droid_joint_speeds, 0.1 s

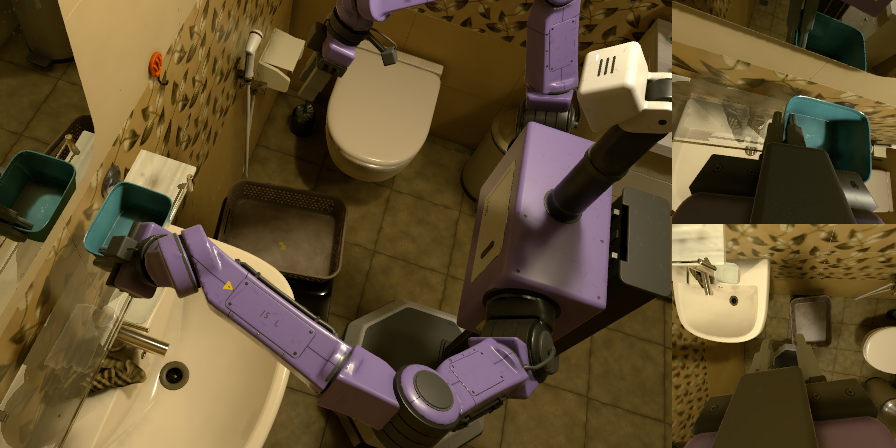R joints 160 20 37 91 -6 -74 42, 530 -95 1243, 29 24 -93, 25 -95 -16, 34. L joints 134 44 50 72 -51 -59 40, 711 326 1221, 69 -12 -72, 0 -99 16, 9. Torso joints 772. Camera 420 643 2085, -1 -50 -87, -95 -26 17

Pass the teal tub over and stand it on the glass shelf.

[0.01, 0.00, 0.00, 0.01, 0.00, 0.00, 0.00, 0.64, -0.13, -0.11, 0.04, -0.26, 0.11, -0.01, -0.16, 0.93, 0.000]
